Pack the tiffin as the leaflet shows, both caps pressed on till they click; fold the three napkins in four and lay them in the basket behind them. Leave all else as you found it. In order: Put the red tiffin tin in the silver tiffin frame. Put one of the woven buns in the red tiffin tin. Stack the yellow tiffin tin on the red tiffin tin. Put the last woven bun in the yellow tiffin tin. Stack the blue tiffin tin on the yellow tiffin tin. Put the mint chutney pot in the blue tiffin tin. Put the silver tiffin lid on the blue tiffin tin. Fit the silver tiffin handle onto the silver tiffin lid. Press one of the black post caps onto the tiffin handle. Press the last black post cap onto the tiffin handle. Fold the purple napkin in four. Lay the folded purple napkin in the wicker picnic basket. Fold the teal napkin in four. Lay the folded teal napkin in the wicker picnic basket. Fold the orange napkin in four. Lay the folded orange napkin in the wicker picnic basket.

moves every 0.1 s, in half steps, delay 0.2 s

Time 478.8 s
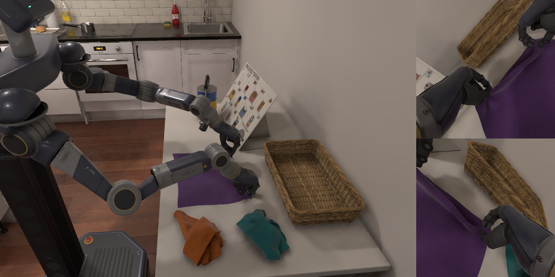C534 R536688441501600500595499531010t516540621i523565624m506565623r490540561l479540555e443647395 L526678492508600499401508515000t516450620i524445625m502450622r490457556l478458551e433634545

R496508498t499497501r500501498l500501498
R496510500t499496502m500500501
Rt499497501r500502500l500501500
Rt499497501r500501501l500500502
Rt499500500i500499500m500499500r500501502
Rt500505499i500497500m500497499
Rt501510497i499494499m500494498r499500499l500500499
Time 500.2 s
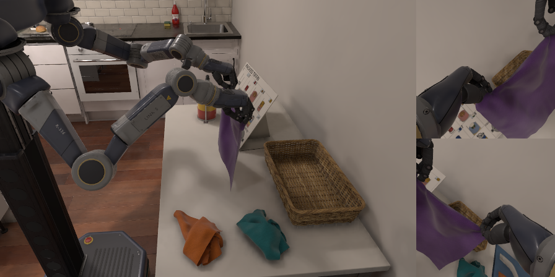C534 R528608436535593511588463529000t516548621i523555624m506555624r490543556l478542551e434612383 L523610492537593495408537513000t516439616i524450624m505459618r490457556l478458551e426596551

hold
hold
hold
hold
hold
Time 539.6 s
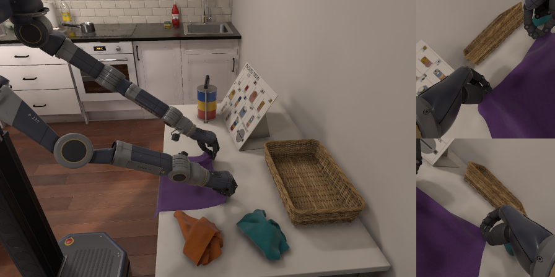C534 R519684436526596509592472529000t516545622i523557625m506556624r490541560l478541554e414611401 L507683491528596496405528514000t516441616i524449624m505458618r490458559l479460553e402611526

Rt500490500i500509500m500509500 L496494500t500550508i500485502m502468508r500500502l500500502
R496494500r500500501 Lt499539509i501483502m502471509r500500502
Lt499534509m501474510r500500502
R494494499 Lt499504500i499493500m500495501
Lt500497500m500501500r500501501
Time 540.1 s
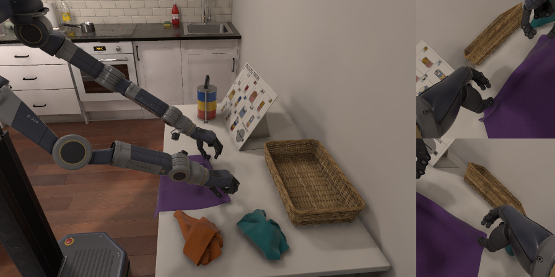C534 R519683436526596509592472529031t515524624i524570625m507570625r490540566l479539559e413611400 L507683491527596496405528514033t516479624i525434625m507429625r490459564l479461560e401611527

Lt500497500r500501501
Lm500501500
Li500500501
L498496500i500499501r500500501
R496492500 L498494500
R494486499500500498500t500497500i500503500m500502500 L496488500t500502500i500498500m500498500
R492478499 L494480499500500498500
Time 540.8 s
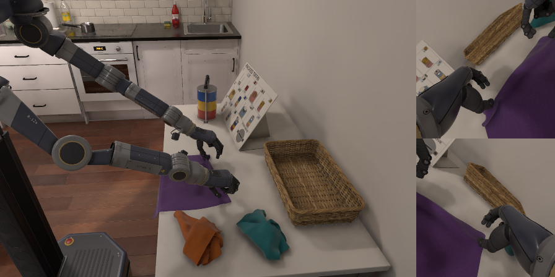C534 R519682436526596509592472529033t515523624i524571625m507571625r490540566l479539559e413612399 L507682491528596496405528514033t515477625i523429626m507429625r490460566l479461560e401611527

R490472499500500498500t500496500i500504500m500504500 L492474501500500496500t500504500i500497500m500497500e497496516
R490464497500500496500t500497500i500503500 L492468503500500496500t500504500i500497500m500497500e494496520
R486460497503500494500t500496500i500503500m500504500 L490462503498500496500m500497500
R476454494503500494500 L482456500498500496500t500503500i500497500m500497500
R464450493501500494500t501497500i500502500m500503500 L474452500501500494500t500503500i500497500m500497500
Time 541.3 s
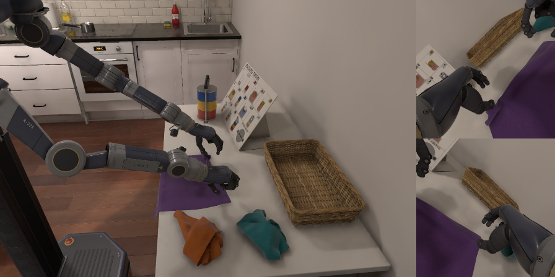C534 R518677436528596509591470529041t514519624i524575625m507575625r490540566l479539559e409615396 L506677491530595496406530514040t515481625i524426626m507426626r490460566l479461560e399611531

R459448492503500494500i500502500 L468450499501500494500
R457448492503500494500t500498500i500502500m500502500 L466448499499500494500t500502500i500498500m500498500
R459448492501498494500 L466448499499500494500
R459450492503498494500t500498500i500502500m499502500e463518485 L466450501499500494500t500503500i500498500m500498500e470508523
R459452492503500494500i500502500e463516487 L466450501499502494500t500502500
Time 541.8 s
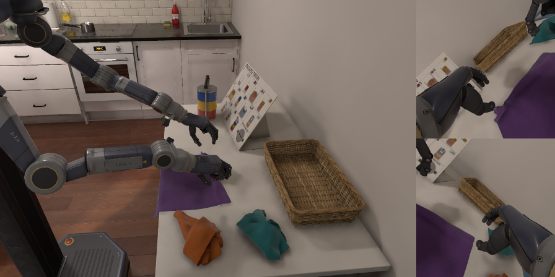C534 R509663434534593511589464528048t515515624i524578625m507579625r490540566l479539559e396624391 L500664491535594495407535513047t515484625i524422626m507422626r490460566l479461560e390615537

R461450491503500494500t500497500i500503500m500502500 L466450499499502494500t500503500i500497500m500497500
R459450492503500494500 L466448499499500494500
R459450492503500494500i500502500m500502500 L466450499501500494500t500502500i500497500m500498500
R459450490501500494500t500499500 L466450499501500494500
R461452491501500494500t500498500i500502500m500502500 L468450501499500494500t500502500i500498500m500498500
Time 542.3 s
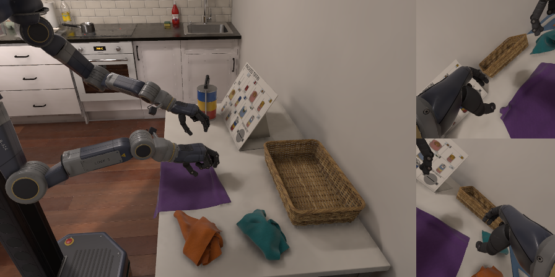C534 R499650432539591513587459528054t515512624i524581625m506581625r490540566l479539559e384629389 L491650491541591494410541513054t515488625i524419626m507419626r490460566l479461560e381618542

R464456493502500496500 L470454499499500494500
R468462493502500496500 L474462500501500494500e487500509
R476472496 L482472500
R486484497500500498500 L490482501
R494492497 L494492499
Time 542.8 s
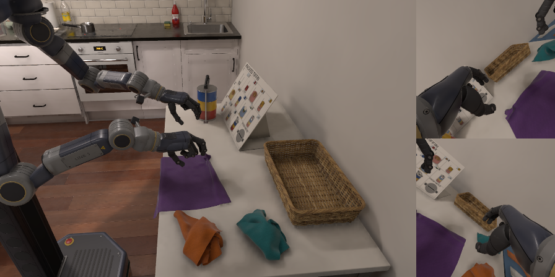C534 R489637430544589514584454527058t515510624i524583625m506583625r490540566l479539559e376632391 L483637491546589494412546513058t515490625i524416626m507416626r490460566l479461560e375620544

hold
hold
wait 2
R498500500
R500502500 L500498500
hold
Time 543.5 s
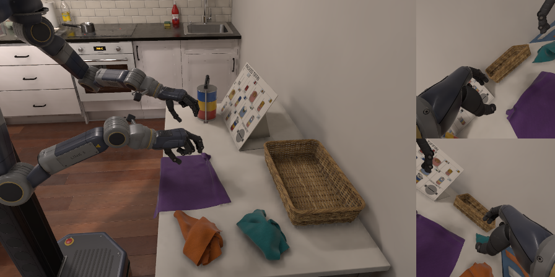C534 R487635429545588514584453527058t515510624i524583625m506583625r490540566l479539559e374632391 L482635492546588494412547513058t515490625i524416626m507416626r490460566l479461560e374620545

hold
hold
hold
Le490516479
Le482530458
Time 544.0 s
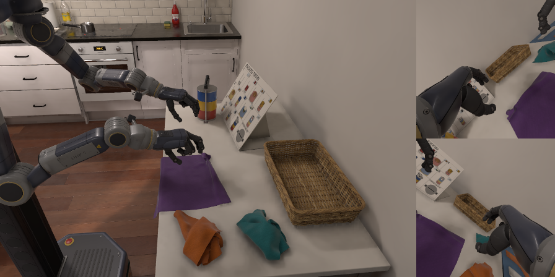C534 R488636429545588514584453527058t515510624i524583625m506583625r490540566l479539559e375632391 L483635492546589494412547513058t515490625i524416626m507416626r490460566l479461560e375619545

Le480534450
Le482530448
Le484526450
Le486522453
Le488518455
